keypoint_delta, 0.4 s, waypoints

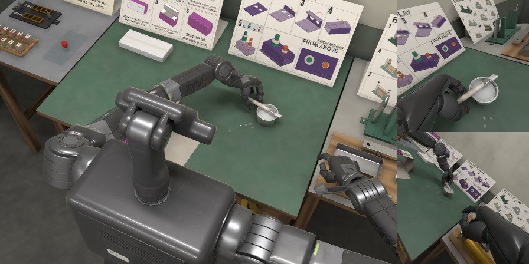R 374 1038 601, -7 98 21, 2 -21 98, 0, tips 32 78 95, 29 110 121, 5 40 64, -10 38 59, -22 37 54. L 208 1133 950, 23 92 -30, -76 -2 -65, 15, tips 15 -32 124, 23 -62 125, 6 -62 125, -10 -40 65, -21 -39 59. Base. Camera 1976, 1 81 59, 100 -1 0

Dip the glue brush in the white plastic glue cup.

R500500500t500500501i500500500m500500500r500500500l500500500 L500500500495500496505500505t500504500i500497500m500497500r500500500l500500500 B500500500
